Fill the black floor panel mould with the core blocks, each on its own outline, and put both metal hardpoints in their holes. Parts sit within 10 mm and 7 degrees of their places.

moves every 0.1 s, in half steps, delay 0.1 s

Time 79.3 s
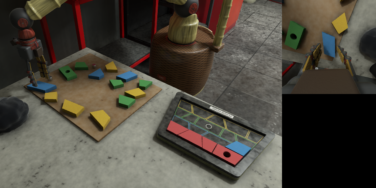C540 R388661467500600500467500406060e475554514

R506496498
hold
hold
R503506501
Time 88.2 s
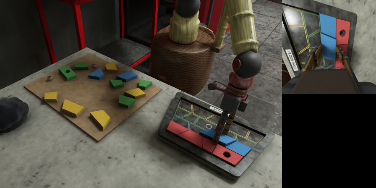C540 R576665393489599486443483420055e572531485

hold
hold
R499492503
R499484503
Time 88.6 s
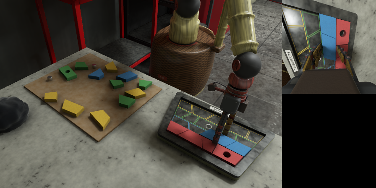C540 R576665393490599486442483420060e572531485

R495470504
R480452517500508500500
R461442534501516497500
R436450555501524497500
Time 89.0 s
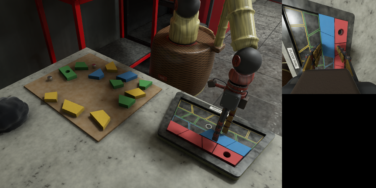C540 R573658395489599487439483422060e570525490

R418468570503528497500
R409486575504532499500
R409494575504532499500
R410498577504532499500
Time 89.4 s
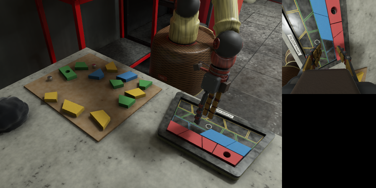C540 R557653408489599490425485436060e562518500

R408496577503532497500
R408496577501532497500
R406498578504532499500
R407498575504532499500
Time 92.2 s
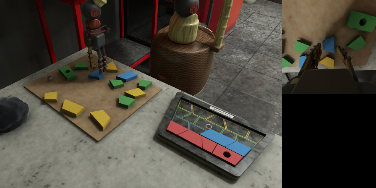C540 R450660495500600500421500561060e513516532

R497518499
R499528498
R500530500
R501524502
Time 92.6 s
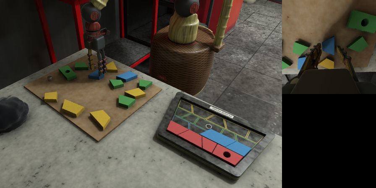C540 R449665495500600500420500561060e510519530

R501514502
hold
hold
R502496499500500500485
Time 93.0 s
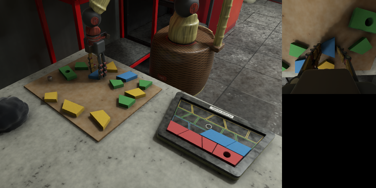C540 R449668495500600500420500561060e509520530

hold
hold
hold
hold
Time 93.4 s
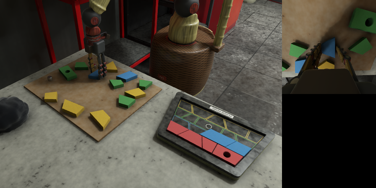C540 R449668494500600500420500561052e509520530

hold
hold
R503496501500500500492
R503494501
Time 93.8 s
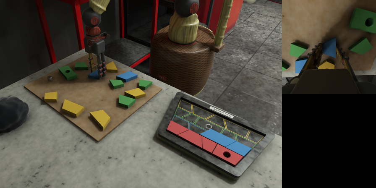C540 R449668495500600500420500561051e509520530

R503486501
R503472501
R507446496
R519428487500502500504
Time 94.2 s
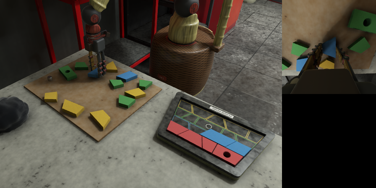C540 R450663494500600500420500561050e512517531

R544428466500510500500
R569444448500518500500
R583468432500526500500
R590484428499532498500
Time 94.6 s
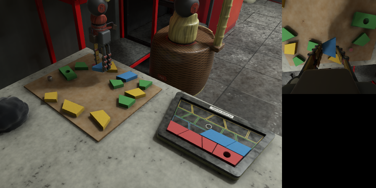C540 R462651485499600500428499569051e524511531

R590494428499534498500
R590496430499536498500
R592500429497536497500
R592500429497536497500
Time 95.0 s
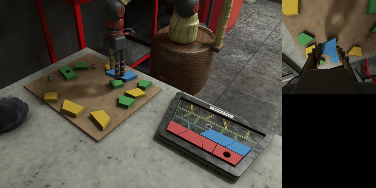C540 R480651469499600501448499585051e532510527

R590498428497536497500
R590498428497536499500
R590498428497536499500
R590498430499536498500
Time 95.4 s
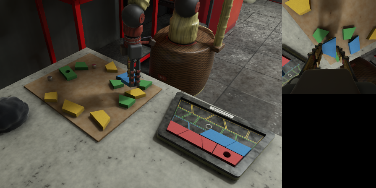C540 R499651454499600501471499596051e538510521

R590498430499538496500
R590500430497538497500
R590498428497536497500
R590498428497536499500
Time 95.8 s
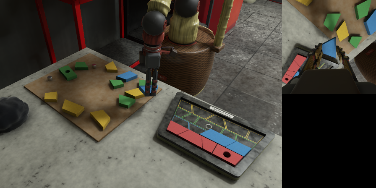C540 R517651440499600501497499600051e545512513

R590498428497536499500
R590500428497536499500
R589502430499536496500
R589504430499536496500
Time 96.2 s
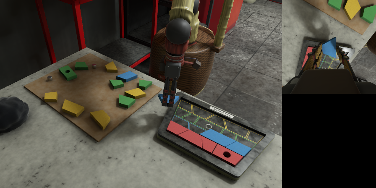C540 R536651424499600501523499597051e551515504

R589508430497536499500
R585512432497536499500
R573518442497534499500
R557522456497532499500
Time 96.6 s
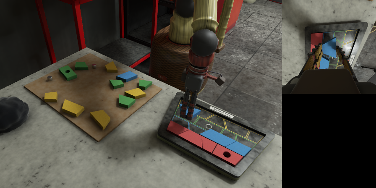C540 R553654410499600501547500588051e558521494

R537518471497524499500
R520512485497516499500
R507504496499508498500
R502500499499504498500
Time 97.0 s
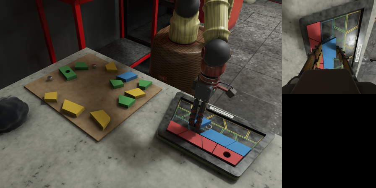C540 R559658406500600500558500582051e560524490

hold
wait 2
R501498502
hold
R500500500
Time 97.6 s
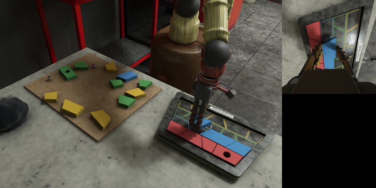C540 R559658406500600500558500581051e560525490

R499502498
R499502498
R500502500
R501506502
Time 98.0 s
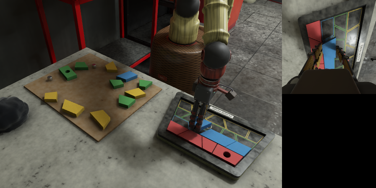C540 R559659405500600500558500581051e560526489

R501512504498500501500
R499514503493500504500
R499512503488500508500
R501510504483500512500
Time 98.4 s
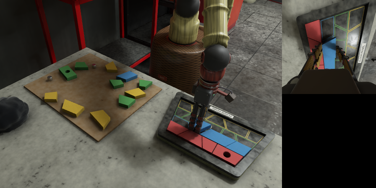C540 R558662405498600497558503581051e561526489

R502508506480500515500
R501504504480500515500
R502502506485500511510
R503500503491500505509
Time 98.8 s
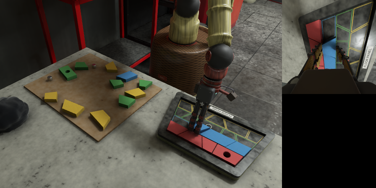C540 R559664405488598484557520580051e564524493

hold
hold
hold
hold
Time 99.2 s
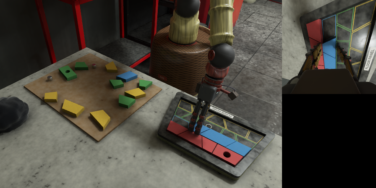C540 R559665405487598482557522579060e565524494

R499494504
R499484504
R497470505500498500500
R485452520502492499500
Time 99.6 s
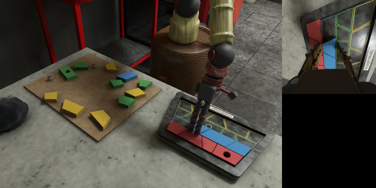C540 R559663405487598482557522579060e564523495

R469440540502484499500
R447448564504474499500
R432466582506468498500
R425486590508466497500
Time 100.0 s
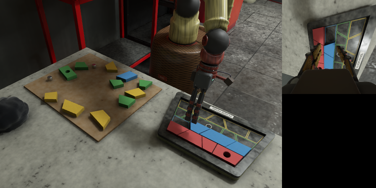C540 R551654415490598482545520587060e559514507

R425494590508466497500
R423498593508464499500
R423498593506464500500
R423498593506466500500
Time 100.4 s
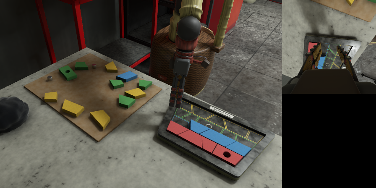C540 R536653433497599485522516596060e552509518

R423498593509466501500
R423498593509464501500
R423498593509464501500
R423498593509466503500
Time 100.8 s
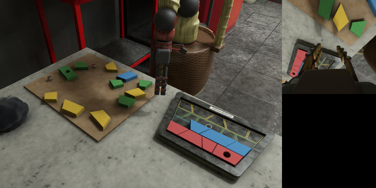C540 R520653452501599488498512599060e547507527

R422498594508466504500
R422500594508464504500
R422504594508464504500
R423510591510466505500
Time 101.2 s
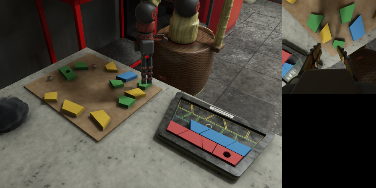C540 R504653471503600493473508596060e542506534

R426516588508466506500
R437524576508466506500
R449528563508468506500
R465524541506476504500
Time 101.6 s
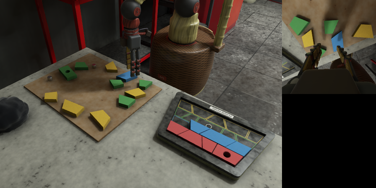C540 R490657487502600497450503587060e536507536

R478516524504484505500
R491506511503490503500
hold
hold
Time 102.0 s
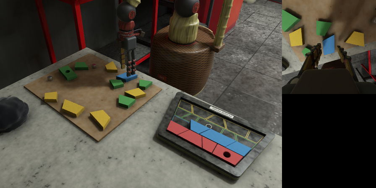C540 R487660492500600500441501581060e534508536

R500498500
hold
hold
R501498502
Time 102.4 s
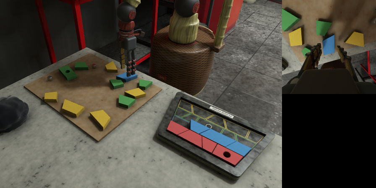C540 R486661492500600500441500581060e534508535

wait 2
R501508502
R501518502
R501528502
R500530500
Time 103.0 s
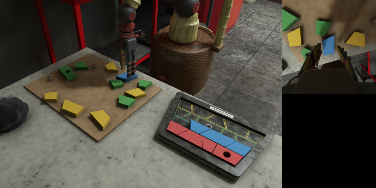C540 R486663492500600500441500581060e532510533

R501524502
R501514502
hold
R501500502
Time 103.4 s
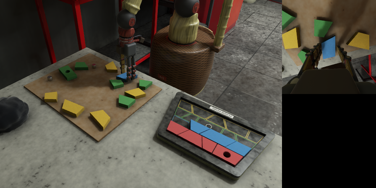C540 R486668492500600500441500581060e530512531

R501498502500500500485
hold
hold
hold
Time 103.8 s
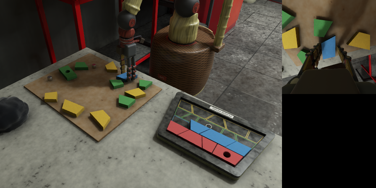C540 R487669492500600500441500581060e530512531

hold
hold
hold
hold
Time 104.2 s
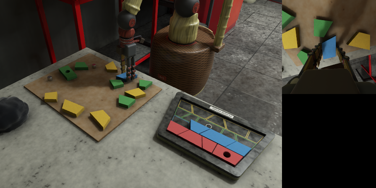C540 R487668492500600500441500581051e530512531

R501496502500500500492
hold
hold
R501492502
R501484502
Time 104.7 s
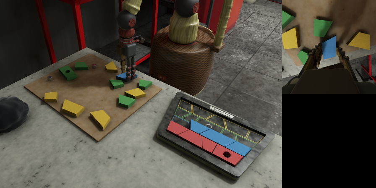C540 R487668492500600500441500581050e530512531

R501470502
R503460501500498500504
R508446493500490500500
R516440480500482500500
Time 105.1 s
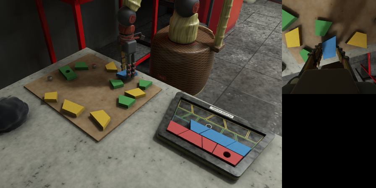C540 R487662492500600500440500580050e534508535

R530446463500470500500
R538460449500464500500
R546474441500460500500
R547484438499460498500
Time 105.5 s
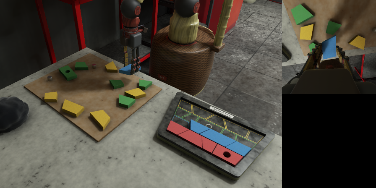C540 R493653483499600501424499565051e541506535

R549492437499458498500
R549496437499458498500
R551496437497460499500
R549496437497460499500
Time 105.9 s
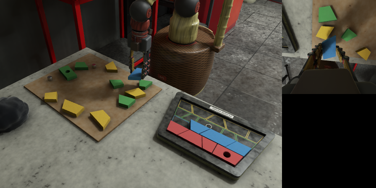C540 R503651469499600501408499540051e543506530

R549498439497460499500
R549498437499458498500
R549498437499458498500
R549498437499460498500
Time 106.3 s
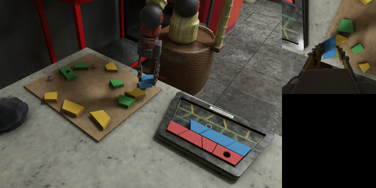C540 R514651456499600501401499512051e545508523

R549498437497460499500
R549496437497460499500
R549498437497460499500
R549498437498460501500
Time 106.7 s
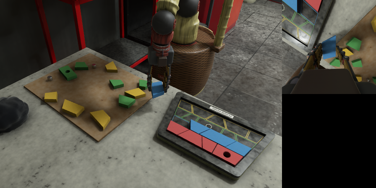C540 R524651442500600500402500483051e548511515

R547502440500458500500
R547502440499460498500
R547506440499460498500
R547508440497460499500
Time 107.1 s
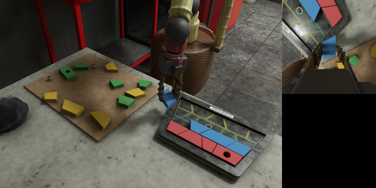C540 R534652429500600501411500455051e551515506

R543512446498460501500
R535514454498460501500
R528514465497460499500
R521512474497464499500
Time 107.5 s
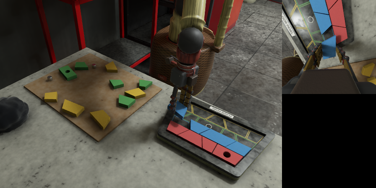C540 R542656418499600501428500431051e554519498

R514508485499472498500
R508506493500482500500
R502502499498492501500
R501498502
